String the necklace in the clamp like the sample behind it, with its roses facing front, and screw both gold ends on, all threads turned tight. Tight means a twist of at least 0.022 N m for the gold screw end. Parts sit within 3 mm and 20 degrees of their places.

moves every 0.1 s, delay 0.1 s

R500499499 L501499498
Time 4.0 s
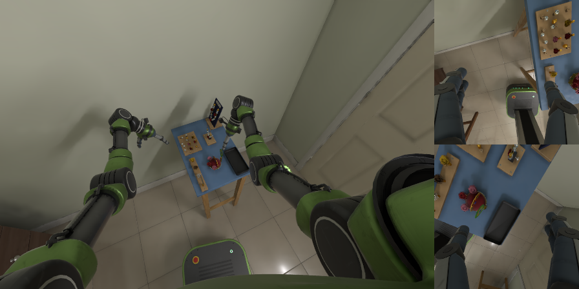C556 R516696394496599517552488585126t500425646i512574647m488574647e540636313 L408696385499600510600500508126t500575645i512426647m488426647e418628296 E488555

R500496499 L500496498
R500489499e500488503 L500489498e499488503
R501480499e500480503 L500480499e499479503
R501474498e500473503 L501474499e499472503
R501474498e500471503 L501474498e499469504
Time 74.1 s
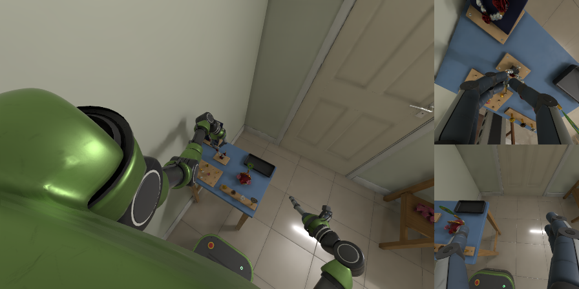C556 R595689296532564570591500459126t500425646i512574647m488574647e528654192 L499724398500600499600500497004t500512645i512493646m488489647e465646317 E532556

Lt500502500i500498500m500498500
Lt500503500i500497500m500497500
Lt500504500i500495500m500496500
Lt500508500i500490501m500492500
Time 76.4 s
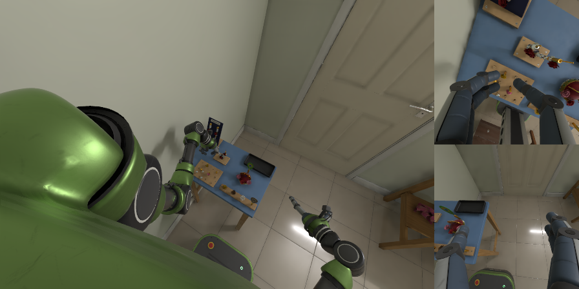C556 R595689296532564570591500459126t500425646i512574647m488574647e529654192 L483721382497599515597507475021t500520645i512481646m488482647e459656292 E532556

L458542467505539501500t500500501m500501500
L465544477499534498500
L474540485496527497500t500501500m500499500
L484530491496518497500
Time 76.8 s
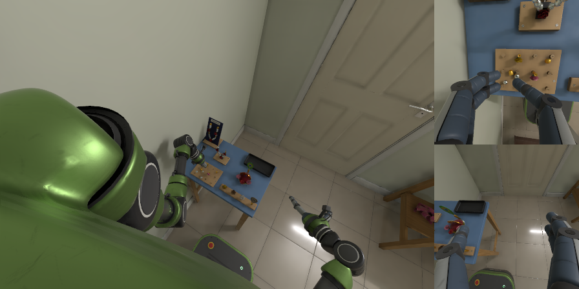C556 R595689296532564570591500459126t500425646i512574647m488574647e529654193 L469733371503597524577513438020t500519646i512482646m488483647e456658285 E532556

L492522495
L497512497
hold
L499501498
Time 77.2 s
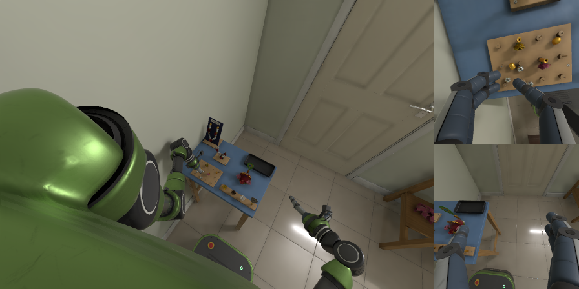C556 R595689296532564570591500459126t500425646i512574647m488574647e529654192 L465742368509598519567508426020t500519645i512482646m488482647e455657289 E532556

hold
hold
hold
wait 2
L500506499
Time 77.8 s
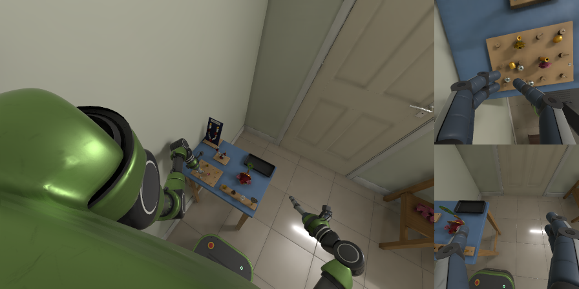C556 R595689296532564570591500459126t500425646i512574647m488574647e529654192 L465742368509598519567508426020t500519645i512482646m488482647e455657290 E532556

L500512500
L500516500
L500516500500500501500
L500514499
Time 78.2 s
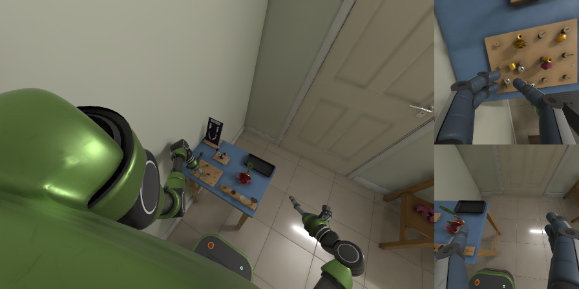C556 R595689296532564570591500459126t500425646i512574647m488574647e529654193 L465745369509598519567508426020t500519645i512482646m488482647e455656292 E532556

L500511499
L500508499
hold
L500502499
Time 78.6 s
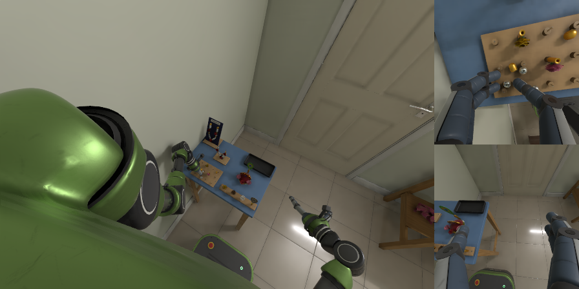C556 R595689296532564570591500459126t500425646i512574647m488574647e529654192 L465750369508598519567509426020t500519645i512482646m488482647e455656293 E532556

hold
hold
hold
Lt500495500i500504500m500505500
hold
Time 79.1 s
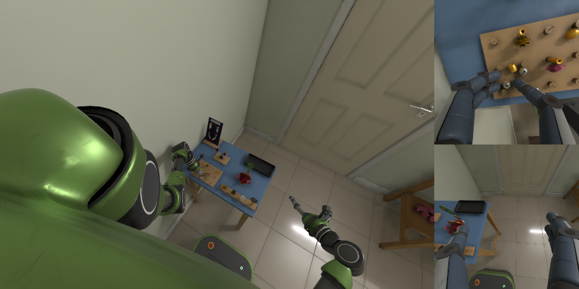C556 R595689296532564570591500459126t500425646i512574647m488574647e529654192 L465750369508598519567509426020t500519645i512482646m488482647e455656294 E532556

Lt500495500i500504500m500505500
Lt500495500i500499500m500505500
Lt500495500m500505500
Lt500495500m500505500
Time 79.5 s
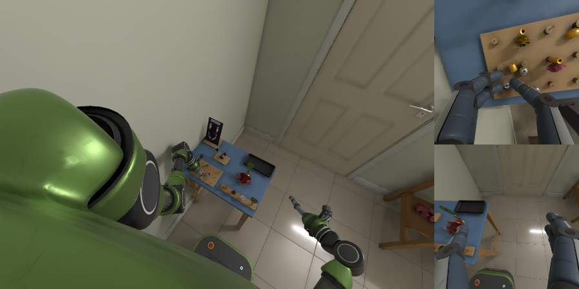C556 R595689296532564570591500459126t500425646i512574647m488574647e529654192 L465750369508598519567509426010t500513646i512484647m488488647e455656294 E532556

Lt500499499i500502499m500501499
Lt500499499i500504499m500502499
L500498499
L500496499t500498499m500503499
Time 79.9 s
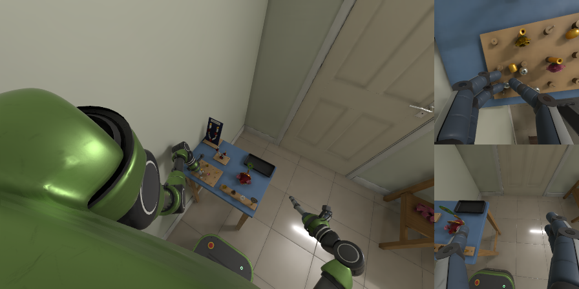C556 R595689296532564570591500459126t500425646i512574647m488574647e529654192 L465750369508598519567509426009t500512645i512483646m488488647e455656294 E532556

L500492498
L500488499
L500484499
L500481499
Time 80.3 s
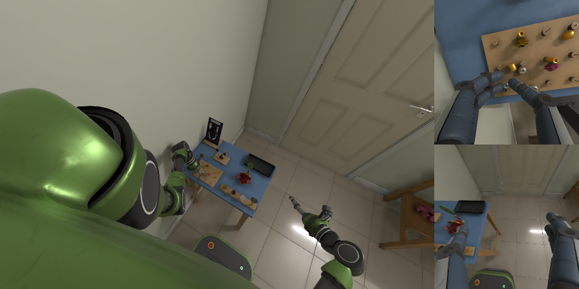C556 R595689296532564570591500459126t500425646i512574647m488574647e529654192 L465748368508598519567509426007t500511645i512486646m488488647e455656293 E532556

L500483499
L500489499
L500494499
hold
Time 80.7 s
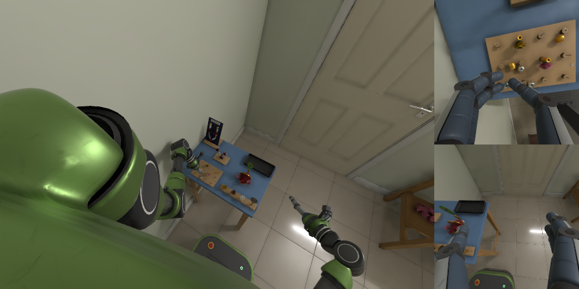C556 R595689296532564570591500459126t500425646i512574647m488574647e529654192 L465743369508598519567509426007t500511645i512486646m488488647e455656291 E532556

hold
hold
L509492503
L520485509
L534475516
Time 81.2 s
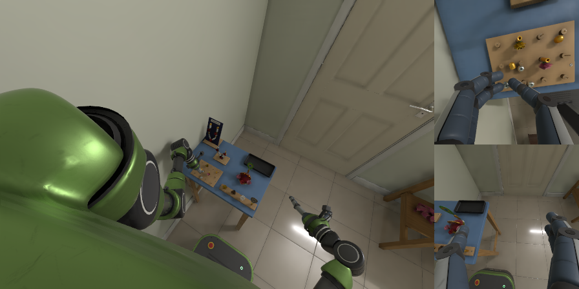C556 R595689296532564570591500459126t500425646i512574647m488574647e529654192 L466742369508598519567509426007t500511645i512486646m488488647e455656290 E532556

L545468520499501500500
L552464523
L555462524
L555461525500501500500
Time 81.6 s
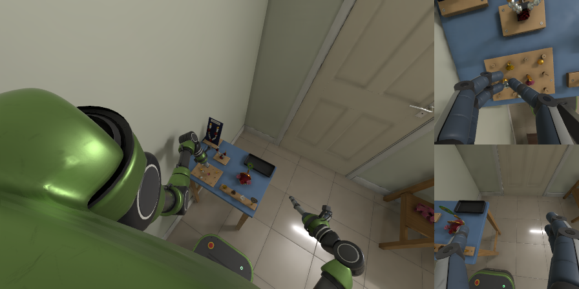C556 R595689296532564570591500459126t500425646i512574647m488574647e529654192 L479734375508598518566509426007t500511645i512486646m488488647e458655294 E532556

L555460524
L555461524500501500500
L554462524
L547469521500501500500
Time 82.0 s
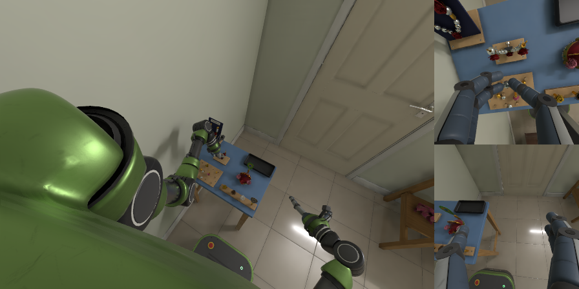C556 R595689296532564570591500459126t500425646i512574647m488574647e529654192 L497721383507598518566509425007t500511645i512486646m488488647e463653303 E532556

L538477517
L525490511
L513499505
L505503501
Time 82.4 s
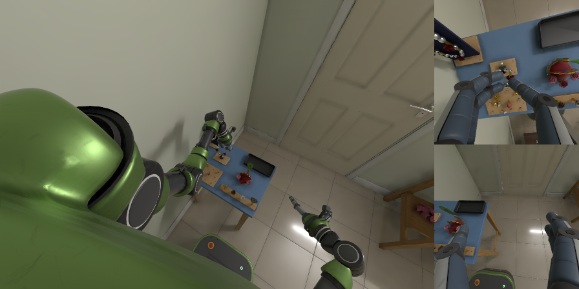C556 R594689296532564570591500459126t500425646i512574647m488574647e528654192 L510713389507598518565509424007t500511645i512486646m488488647e469649310 E532556

hold
hold
hold
hold
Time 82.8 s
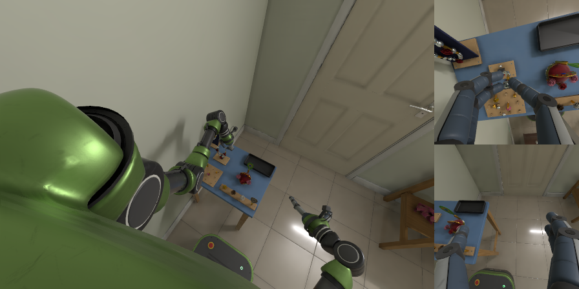C556 R595689296532564570591500459126t500425646i512574647m488574647e528654192 L511714390507598518565509424007t500511645i512486646m488488647e470648311 E532556

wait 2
L499502499
L499504499
L499506499500500499500
L499505499
L500504499
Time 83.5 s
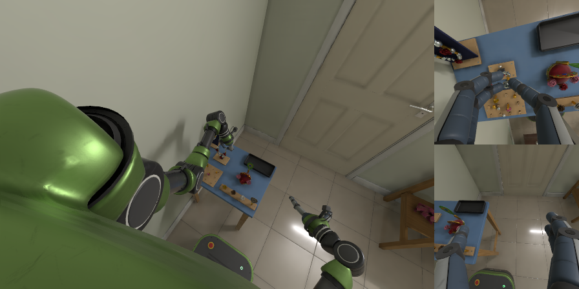C556 R595689296532564570591500459126t500425646i512574647m488574647e528654192 L511715390508598518565509424007t500511645i512486646m488488647e469648312 E532556

L500504499
L500503499500501500500
L500503499
hold
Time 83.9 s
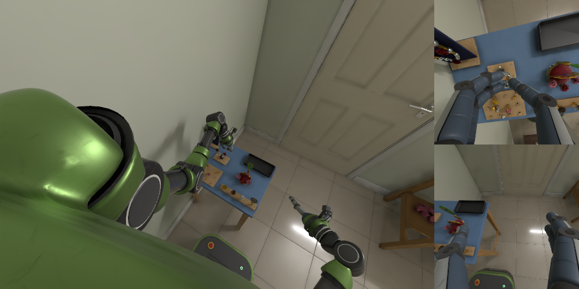C556 R595689296532564570591500459126t500425646i512574647m488574647e528654192 L511717390508598518565508424007t500511645i512486646m488488647e469648312 E532556

hold
hold
hold
L499507499
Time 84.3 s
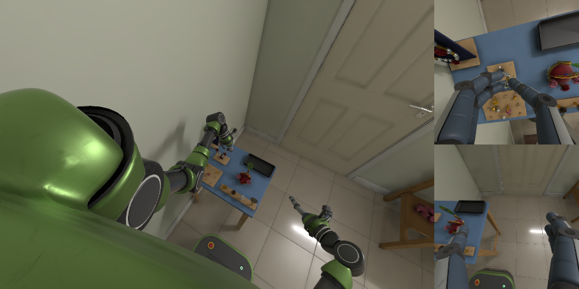C556 R595689296532564570591500459126t500425646i512574647m488574647e528654192 L511717390508598517564508424007t500511645i512486646m488488647e470648312 E532556

L499515499
L499517499
L500513499
hold
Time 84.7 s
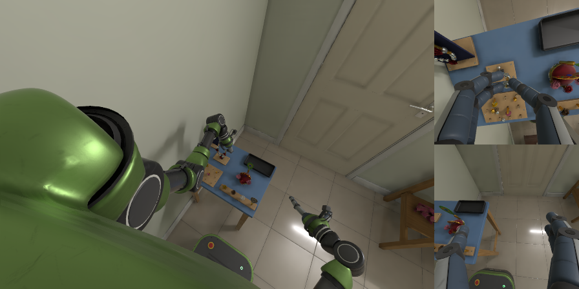C556 R595689296532564570591500459126t500425646i512574647m488574647e528654192 L511721390508598517564508424007t500511645i512486646m488489647e470647313 E532556

hold
hold
hold
Lt500499500m500502499
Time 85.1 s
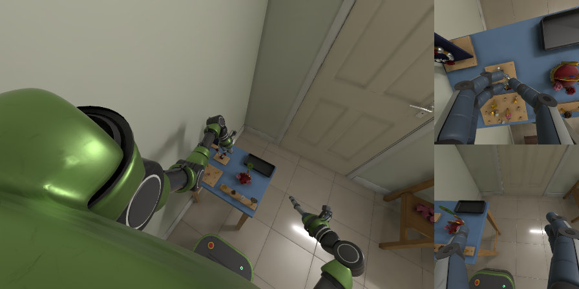C556 R595689296532564570591500459126t500425646i512574647m488574647e528654192 L511723390508598517564508424007t500511645i512486646m488489647e470647313 E532556

Lt500501500m500501500
Lt500502500i500498500m500498500
Lt500503500i500497500m500497500
Lt500504500i500495500m500495500
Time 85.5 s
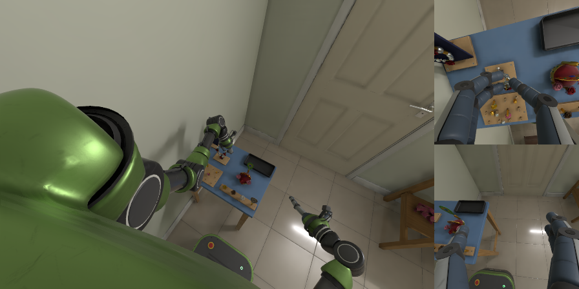C556 R595689296532564570591500459126t500425646i512574647m488574647e528654192 L511723390508598517564508424008t500513645i512486646m488488647e470647313 E532556

Lt500509500i500491500m500491500
Lt500508500i500494501m500492500
Lt500506500i500497501
hold
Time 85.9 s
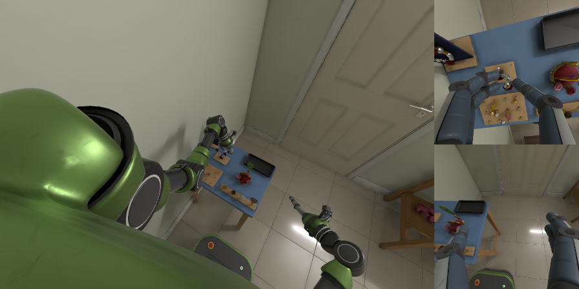C556 R595689296532564570591500459126t500425646i512574647m488574647e528654192 L511723390508598517564508424023t500520645i512479646m488481647e470647313 E532556

hold
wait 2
L498494498t500499500i500501500m500502500
L496489496500499500500t500498499i500502499m500503499
L490491491503493502500t500499500i500501500m500502500
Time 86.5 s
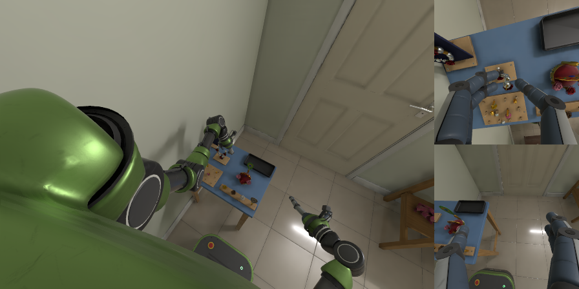C556 R595689296532564570591500459126t500425646i512574647m488574647e528654192 L511723390508598517564508424027t500523645i512478647m488478647e470647313 E532556

L485497486505485504500t500498500i500502500m500502500
L477506478507473506500t500499500i500501500m500501500
L471511473507464507500t500498500i500502500m500502500
L465516469506456507500
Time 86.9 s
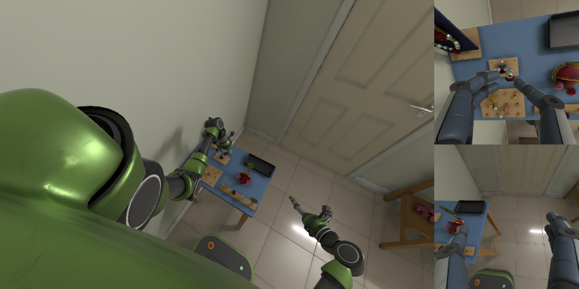C556 R595689296532564570591500459126t500425646i512574647m488574647e528654192 L507721386502597522574513434023t500521645i512480646m488481647e467652304 E532556

L462518467505452506500m500501500
L461520467503450503500t500499500i500501500m500502500
L460520467503449500500t500501500i500499500m500501500
L460520467503449497500t500500501i500501500m500499500
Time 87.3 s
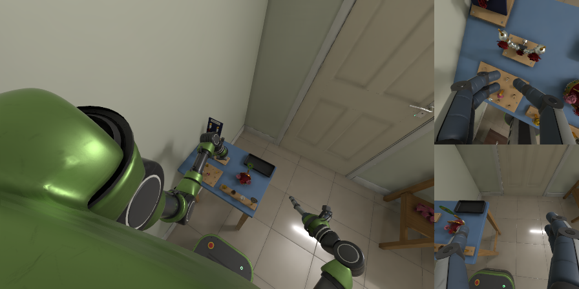C556 R595689296532564570591500459126t500425646i512574647m488574647e528654192 L495727377483596523595522480020t500519645i512481646m488482647e461657286 E532556

L460520467503449495500m500499500
L461519468503450493500i500501500
L463519470503453492500
L468517475503459492500
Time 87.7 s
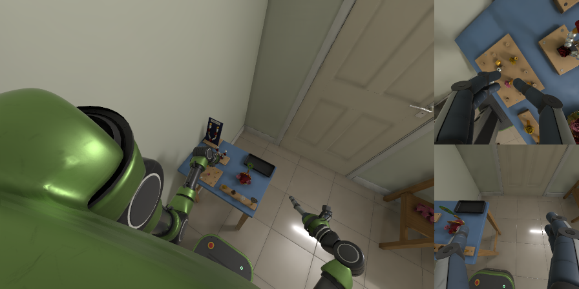C556 R595689296532564570591500459126t500425646i512574647m488574647e529654192 L481734366476596514592518536020t500520646i512482646m488482647e457659271 E532556

L475516480503467493500
L484515487502479495500
L491515492
hold
